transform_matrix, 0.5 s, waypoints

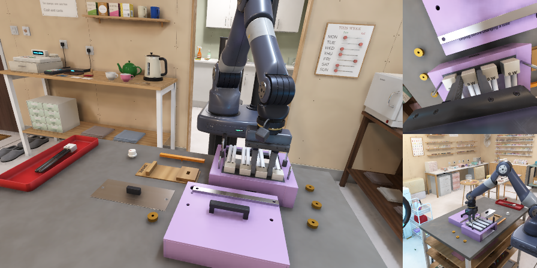R 524 162 961, 0 0 -100, 1 -100 0, 34. Base. Camera 1094 84 1290, -91 -16 -39, -20 98 6
matrix: 1.000 0.009 -0.003 0.524 0.009 -1.000 0.002 0.162 -0.003 -0.002 -1.000 0.961; gripper: 0.034
base: 0.000 0.000 0.000

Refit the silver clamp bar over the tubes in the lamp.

matrix: 0.998 0.061 -0.006 0.526 0.061 -0.998 -0.003 0.160 -0.007 0.002 -1.000 0.990; gripper: 0.038
